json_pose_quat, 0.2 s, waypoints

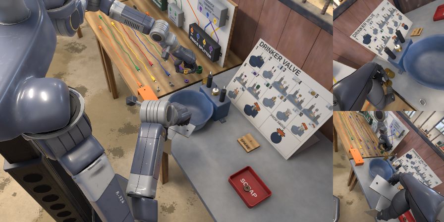R 364 -65 233, 0 0 -100, 71 71 0, 83, tips 15 -2 125, 24 96 126, 6 96 125, -10 43 56, -22 42 51. L 521 278 128, 0 0 -100, -95 31 0, 6, tips 18 -31 106, 18 -61 108, 6 -44 64, -10 -41 57, -21 -40 52. Base. Camera 215 -581 978, 15 61 -78, 97 -25 -1
{"right": {"position": [0.364, -0.065, 0.233], "rotation": [0.001, -0.383, -0.924, -0.001], "gripper": 0.083, "thumb": [0.015, -0.002, 0.125], "index": [0.024, 0.096, 0.126], "middle": [0.006, 0.096, 0.125], "ring": [-0.010, 0.043, 0.056], "little": [-0.022, 0.042, 0.051]}, "left": {"position": [0.521, 0.278, 0.128], "rotation": [0.001, -0.589, 0.808, 0.000], "gripper": 0.006, "thumb": [0.018, -0.031, 0.106], "index": [0.018, -0.061, 0.108], "middle": [0.006, -0.044, 0.064], "ring": [-0.010, -0.041, 0.057], "little": [-0.021, -0.040, 0.052]}, "base": [0.000, 0.000, 0.000]}

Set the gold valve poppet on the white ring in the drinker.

{"right": {"position": [0.364, -0.064, 0.234], "rotation": [0.000, -0.385, -0.923, -0.001], "gripper": 0.069, "thumb": [0.017, 0.037, 0.123], "index": [0.022, 0.075, 0.127], "middle": [0.005, 0.078, 0.124], "ring": [-0.010, 0.044, 0.055], "little": [-0.021, 0.041, 0.051]}, "left": {"position": [0.535, 0.260, 0.171], "rotation": [-0.001, -0.588, 0.809, 0.000], "gripper": 0.000, "thumb": [0.018, -0.036, 0.104], "index": [0.019, -0.055, 0.105], "middle": [0.006, -0.045, 0.063], "ring": [-0.010, -0.040, 0.058], "little": [-0.021, -0.040, 0.051]}}
